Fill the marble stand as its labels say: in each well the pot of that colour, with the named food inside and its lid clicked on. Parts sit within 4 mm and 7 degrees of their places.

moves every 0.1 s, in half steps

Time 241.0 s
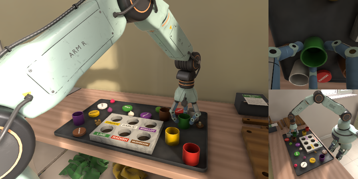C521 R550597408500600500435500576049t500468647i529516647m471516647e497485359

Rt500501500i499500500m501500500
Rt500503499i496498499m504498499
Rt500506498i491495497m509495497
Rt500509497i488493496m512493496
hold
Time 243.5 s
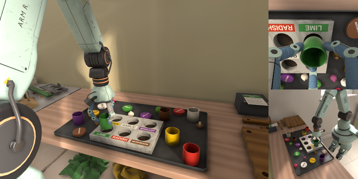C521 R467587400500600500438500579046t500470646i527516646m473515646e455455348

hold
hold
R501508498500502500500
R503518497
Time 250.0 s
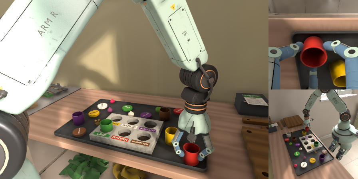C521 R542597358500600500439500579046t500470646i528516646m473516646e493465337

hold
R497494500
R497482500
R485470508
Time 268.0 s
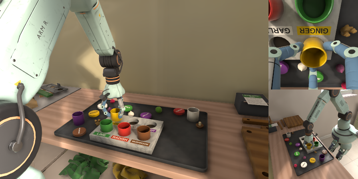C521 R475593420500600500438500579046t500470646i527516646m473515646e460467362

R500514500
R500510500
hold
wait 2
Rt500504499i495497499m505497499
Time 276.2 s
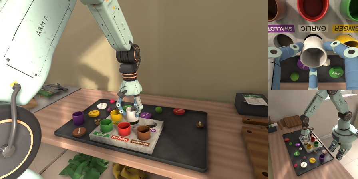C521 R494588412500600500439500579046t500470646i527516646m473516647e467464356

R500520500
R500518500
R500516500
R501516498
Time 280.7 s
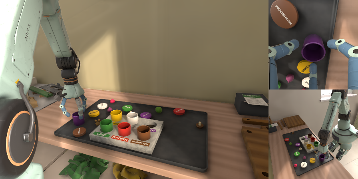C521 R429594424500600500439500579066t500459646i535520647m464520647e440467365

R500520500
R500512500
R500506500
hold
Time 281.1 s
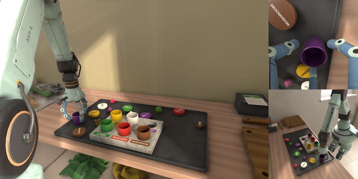C521 R429597424500600500439500579066t500459646i535520647m464520647e440469367

hold
Rt500505500i496498500m504498500
hold
Rt500505500i496498500m504498500
Rt500505500i496497500m505497500
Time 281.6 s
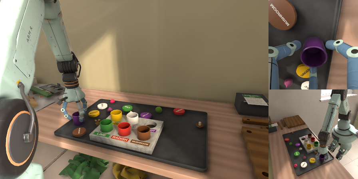C521 R429597424500600500439500579057t500464647i532518647m468519647e439469367

Rt500505500i496497500
Rt500505500i496498500m505497500
Rt500505500i496498500m505497500
Rt500501500i499500500m501499500
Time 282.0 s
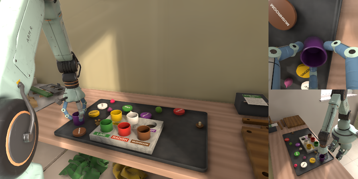C521 R429597424500600500439500579048t500469647i528516647m472516647e440469367

Rt500503499i495497498m505497498
Rt500507497i490494496m509495496
Rt500509497i488493496m512494496
R501486498
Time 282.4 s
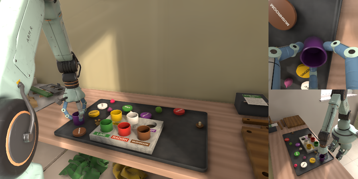C521 R429597424500600500439500579046t500470646i527516646m473516646e439469367

R504470498
R521448494502498501500
R545434488
R571438482
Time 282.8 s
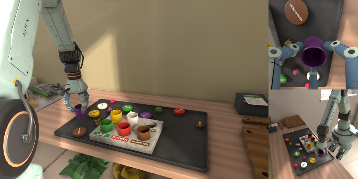C521 R436585423500600501438499579046t500470646i527516646m473516646e442463360

R591454478
R601472479
R607482477
R606488475
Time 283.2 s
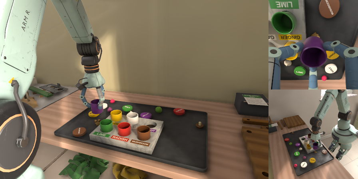C521 R458579418499600501438499579046t500470646i527516646m473516646e451458353

R607490474
R606490475
R607490477
R607490477
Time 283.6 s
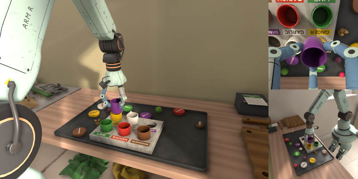C521 R481577412499600501438499579046t500470646i527516646m473515646e459457349

R607492474
R606498475
R606508475
R596530480
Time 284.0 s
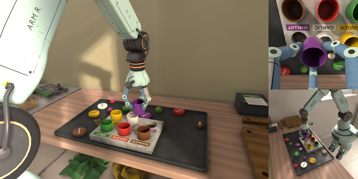C521 R504578407499600501438499579046t500470646i527516646m473515646e468459348

R578548483
R549550489
R520542496
R503524500500500497500
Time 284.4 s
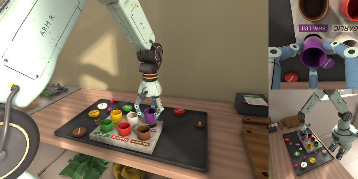C521 R513587404499600500438499579046t500470646i527516646m473515646e475465353

hold
hold
hold
R501508498
R503516500
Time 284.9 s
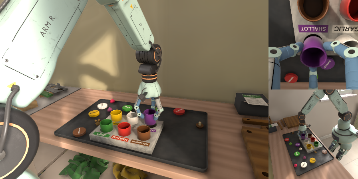C521 R513588404500600500438500579046t500470646i527516646m473515646e476465353

R502518501
R500518500
R500518500
R500516500
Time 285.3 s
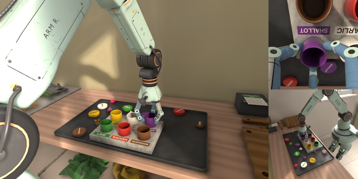C521 R513592404500600500438500579046t500470646i527516646m473515646e477467355

R500514500
R500512500
hold
R500502500i490493496
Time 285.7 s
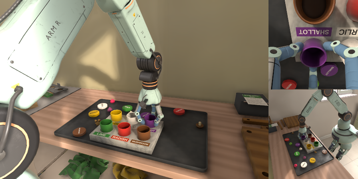C521 R513595405500600500438500579046t500470646i527516646m473515646e478468356

hold
hold
Rt500504499i495497499m505497499
Rt500501500i500501500m499500500
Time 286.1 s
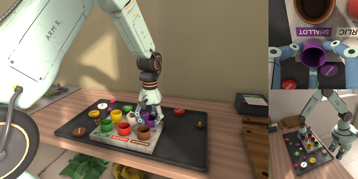C521 R513595405500600500438500579046t500469646i528515646m473516646e478468356

Rt500498500i502501500m498501500
Rt500496500i503502500m497502500
Rt500493500i506503500m495503500
Rt500494500i504503500
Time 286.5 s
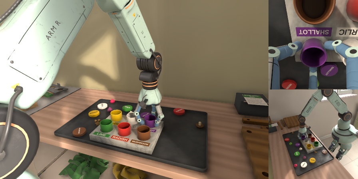C521 R513595405500600500438500579054t500465647i531518646m469518647e478468356

hold
hold
R500490500
R500472500
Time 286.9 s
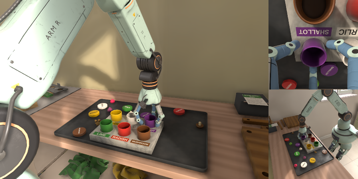C521 R513594405500600500438500579061t500461646i533520646m467519647e477468356

R503452508
R510438525
R518450550
R530480576
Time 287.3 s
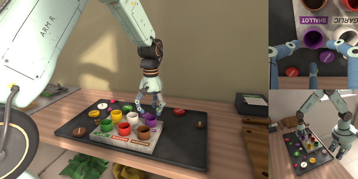C521 R515583410500600501438500579061t500461646i533520646m467519647e476466354

R535512588
R536530592
R533536590500502500500
R533538587
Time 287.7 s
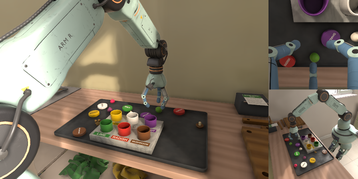C521 R523588429499600499439500579061t500461646i533520646m467519647e482481367

R528534572
R521524552
R512512529
R504506511
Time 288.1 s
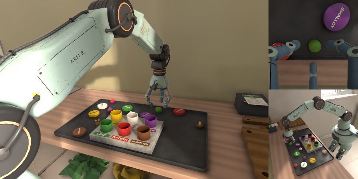C521 R528593441499600499439500579061t500461646i533520646m467519647e486495374

hold
hold
hold
R499514502t500505500i496497500m505497500
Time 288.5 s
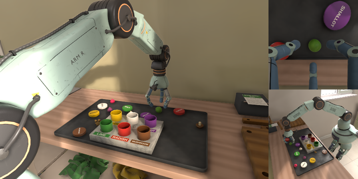C521 R528593441500600500439500579061t500461646i533520646m467519647e486495374

R496530502
R496534502t500505500i496497500
R497528500t500503499i496498499m504498499
R499518502t500500501i499500500m501500500
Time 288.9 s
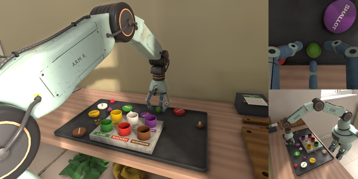C521 R527599442500600500439500579050t500467646i529516646m472516647e486498375

R499512502t500500501
R500506500
hold
Rt500500499
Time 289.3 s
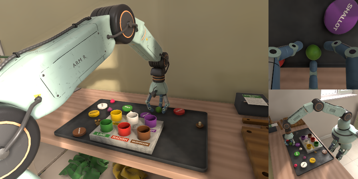C521 R527601442500600500439500579050t500467647i529517646m472517647e486499376

hold
Rt500506500i496498500m504497500
Rt500505500
Rt500505500i496498500m504497500
Rt500505500i496498500m505497500
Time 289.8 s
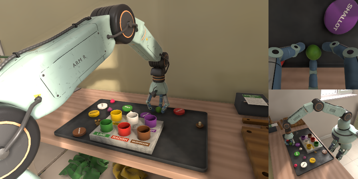C521 R527601442500600500439500579040t500473647i525515646m476514647e486499376

Rt500505500i496498500
Rt500505500i496497500m505497500
Rt500505500i496497500m505497500
Rt500505500i496497500m505497500
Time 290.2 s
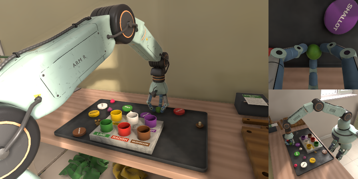C521 R527601442500600500439500579030t500478647i521512647m480511647e486499376

Rt500500499i496498500m500500499
Rt500503499i497498499m505497498
Rt500507497i493496497m509495496
Ri493496496
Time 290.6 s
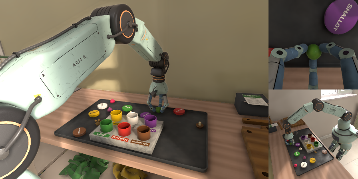C521 R527601442500600500439500579027t500479647i520511647m481511647e486499376

R500498500
R500488500
R497474497m508495496
R481456486
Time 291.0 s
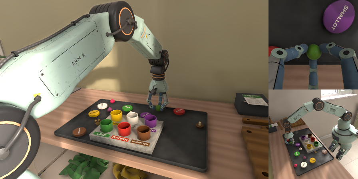C521 R526597441500600500439500579027t500479647i519511646m482511646e486497375

R461442472
R442446457
R428458448
R419470443
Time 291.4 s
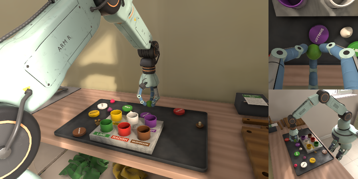C521 R513587432500600500439500579027t500479647i520511646m482511646e478480368

R418476442t500508496i491495496m509494496
R416480441t500509496i490495496m510494496
R418482442m510493495
R416484441
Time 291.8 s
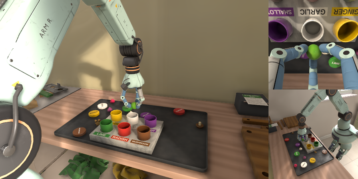C521 R495582419500600500439500579026t500479646i519511646m482510646e468466358

R415484439i490494495
R416486441
R418488442
R422498443
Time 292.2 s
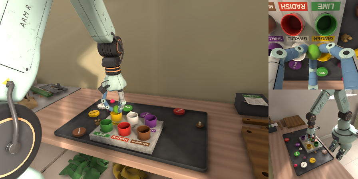C521 R476580406501600500439500579026t500479646i519511646m482510646e459456348

R428510448
R451528465t500506498i494496498m507496497
R473540482
R491536495
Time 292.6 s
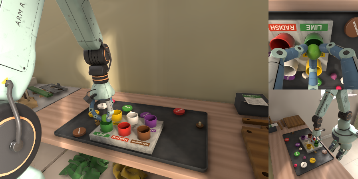C521 R467586399500600500439500579027t500479647i520511646m482510646e455454346

R498522499
R500510500
hold
hold
hold
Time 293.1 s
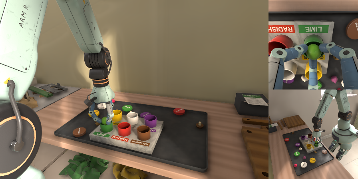C521 R467588399500600500439500579027t500479647i520511646m482510646e456456348

Rt500503499i496498499m503498499
Rt500501500i499500500m501500500
Rt500498500i502501500m498501500
Rt500496500i504502500m497502500
Rt500491500i508504500m492504500
Rt500492500i506504500m493504500
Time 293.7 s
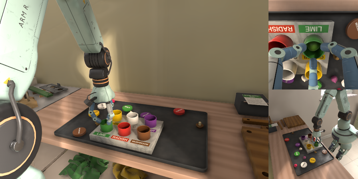C521 R467588399500600500439500579036t500474647i524513647m478513647e456456348

Rt500495500i503502500
hold
R500492506501498498500
R498480517504498498500
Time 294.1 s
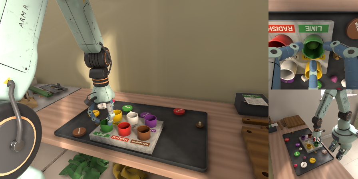C521 R467587400500600500438500579046t500469647i527515647m473515647e455455348

R497476543506500500500
R494484577507500498500
R492496601510500495500
R492504607512500495500
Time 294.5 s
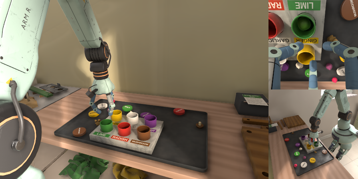C521 R466584415502600505438497579046t500469647i527515647m473515647e454458352

R492508607512500495500
R494510608512500495500
R494512611511500496500
R492512610513500498500
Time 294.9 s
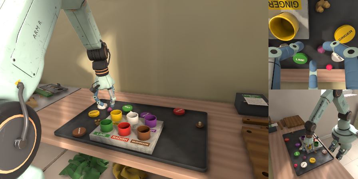C521 R465586439506599513438493578046t500469647i527515647m473516647e454467364

R492512610514500496500
R492512610515500495500
R494512608512500495500
R493516605512500495500
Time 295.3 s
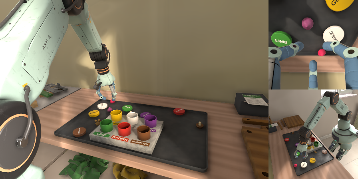C521 R463589462509597521438489577046t500469647i527515647m473516647e452480376

R495518588511500496500
R496520560510500498500
R498514533
R500506513
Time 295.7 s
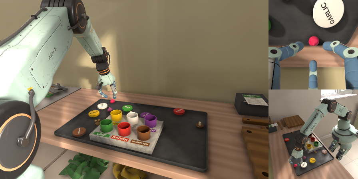C521 R463592477511596527438486577046t500469647i527515647m473516647e451491383

hold
hold
R500518500
R500534497
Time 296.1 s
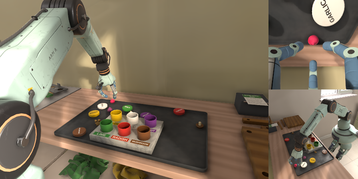C521 R463594477511596527437485577046t500469647i527515647m473516647e451492384

R500538497
R500532500
R500524500
R500514500
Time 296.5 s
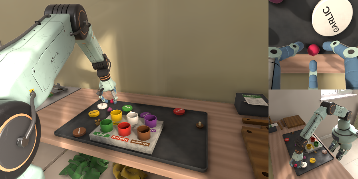C521 R463601477511596527437485577046t500469647i527515647m473516647e451495385

hold
hold
hold
Rt500506500i496498500m505498500
hold
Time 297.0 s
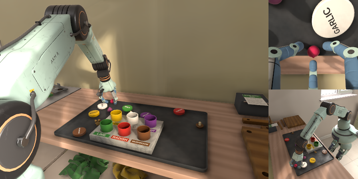C521 R463601477511596527437485577044t500470647i526515647m474515647e451495386

Rt500506500i496498500m504497500
Rt500506500i496498500m504497500
Rt500506500i496498500m504497500
Rt500506500i496498500m505498500
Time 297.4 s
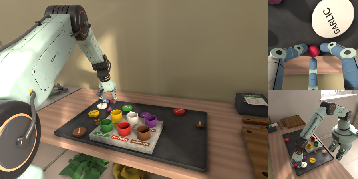C521 R463601477511596527437485577030t500479647i521512647m479512647e451495386

Rt500506500i496497500m505497500
Rt500506500i496497500m505497500
Rt500501500i496497500m500499500
Rt500503499i498499499m503498499
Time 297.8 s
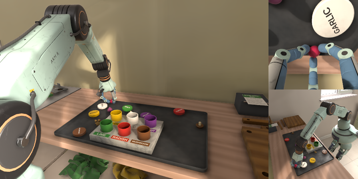C521 R463601477511596527437485577023t500483648i518510647m482510648e451495385

Rt500506497i494497497m507496496
Rt500508496i492496496m510494495
R501494498
R501482496i493495496
